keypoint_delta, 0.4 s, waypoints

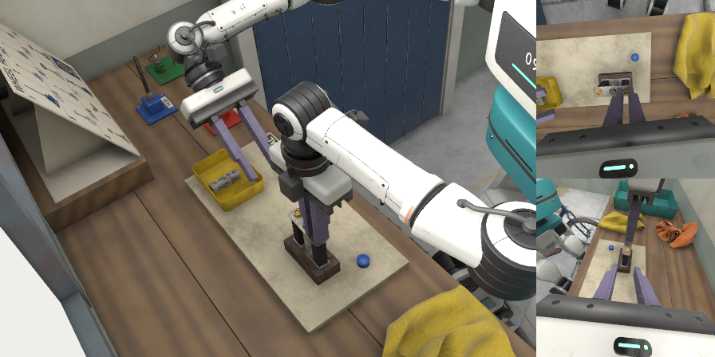R -112 722 689, 45 62 -65, -82 0 -57, 36. L -25 750 561, 0 100 0, 62 0 -79, 11. Camera 876, -10 73 67, 99 14 0

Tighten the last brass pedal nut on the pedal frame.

R500500499501501500501501500 L501501500480499505517499496
